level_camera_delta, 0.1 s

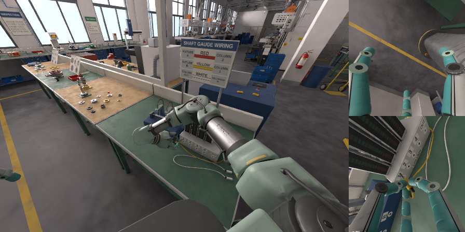R 14 532 459, 67 62 40, -42 77 -48, 8, tips 0 -8 145, 13 5 147, -13 5 146. L -475 296 107, 0 100 0, 91 0 41, 142, tips 0 82 147, 71 -41 147, -71 -41 147. Base. Head -24 37. Camera 654, 0 60 80, 100 0 0

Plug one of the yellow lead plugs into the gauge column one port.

R506535509509469506492t500503499i491497495m509497496 L500500500 B500500500
